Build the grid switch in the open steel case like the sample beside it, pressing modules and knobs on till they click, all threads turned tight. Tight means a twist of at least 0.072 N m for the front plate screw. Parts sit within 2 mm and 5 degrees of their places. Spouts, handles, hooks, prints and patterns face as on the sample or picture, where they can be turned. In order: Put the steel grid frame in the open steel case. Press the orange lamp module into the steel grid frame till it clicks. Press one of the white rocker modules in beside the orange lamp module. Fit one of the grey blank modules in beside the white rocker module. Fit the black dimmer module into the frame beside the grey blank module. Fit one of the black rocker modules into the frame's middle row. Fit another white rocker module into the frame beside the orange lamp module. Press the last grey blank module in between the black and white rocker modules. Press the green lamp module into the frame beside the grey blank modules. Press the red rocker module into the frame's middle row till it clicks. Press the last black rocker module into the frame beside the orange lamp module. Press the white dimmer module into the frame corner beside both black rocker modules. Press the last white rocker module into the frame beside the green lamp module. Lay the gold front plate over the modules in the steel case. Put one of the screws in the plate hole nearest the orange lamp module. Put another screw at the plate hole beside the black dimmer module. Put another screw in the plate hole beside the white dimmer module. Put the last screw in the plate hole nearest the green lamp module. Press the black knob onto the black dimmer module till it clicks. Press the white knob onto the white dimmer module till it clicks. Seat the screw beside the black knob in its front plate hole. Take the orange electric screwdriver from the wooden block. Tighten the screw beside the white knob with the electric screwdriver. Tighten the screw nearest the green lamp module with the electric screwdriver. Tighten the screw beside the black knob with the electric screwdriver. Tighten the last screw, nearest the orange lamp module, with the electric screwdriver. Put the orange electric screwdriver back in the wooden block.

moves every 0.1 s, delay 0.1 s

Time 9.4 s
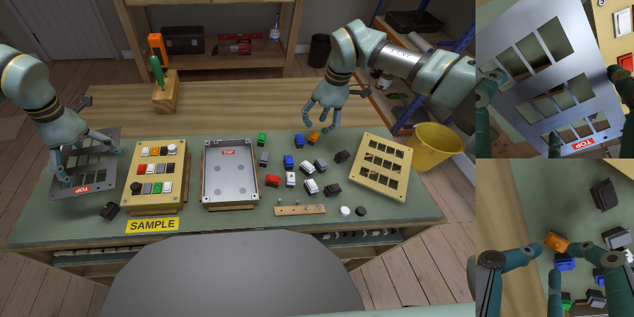C552 R560620374500600500444500417038t500473646i523514647m477513647e599556315 L405615335500600500595500531128t500577647i560465649m440465648e367548276 E496552

L528498500500473500500
L528499500500474500500
L528498500500474500500
L528498501500474500500
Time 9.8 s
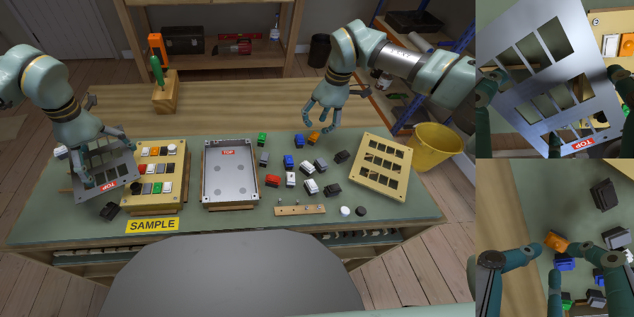C552 R560620374500600500444500417038t500473646i523514647m477513647e599556315 L413615336500600500583500556128t500577647i560465649m440465648e370549280 E496552

L529498500500473500500
L528498500500473499500
L528498500500473499500
L528498500500474500500
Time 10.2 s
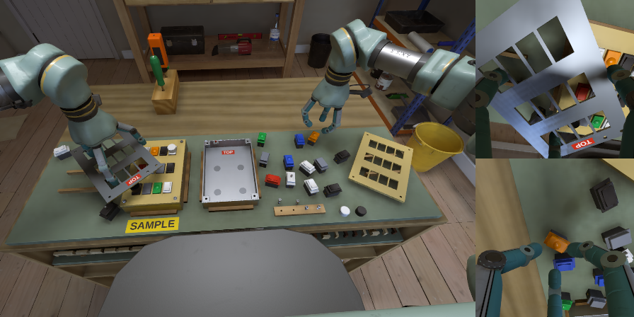C552 R560620374500600500444500417038t500473646i523514647m477513647e599556315 L421615336500600500564500577128t500577647i560465649m440465648e373551284 E496552

L528498500500474500500
L528498500500474500500
L528498501500474500500
L528498500500474500500
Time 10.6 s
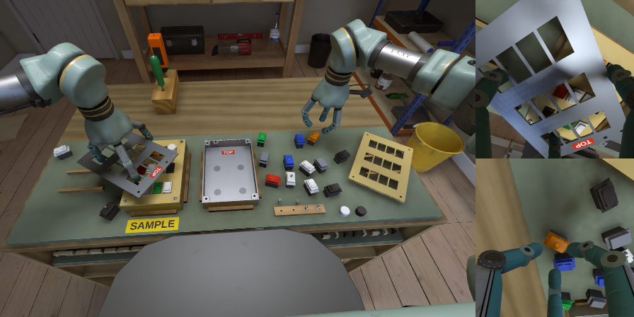C552 R560620374500600500444500417038t500473646i523514647m477513647e599556315 L430615337500600500540500591128t500577647i560465649m440465648e377553289 E496552

L528499500500473500500
L528498500500473500500
L527498500500473500500
L528498500500474499500
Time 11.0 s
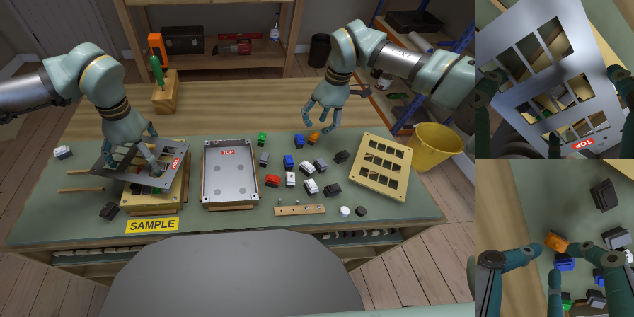C552 R560620374500600500444500417038t500473646i523514647m477513647e599556315 L438615337500600500513500599128t500577647i560465649m440465648e382555294 E496552

L527498500500474499500
L528498500500474500500
L527498500500474500500
L528499500500474500500
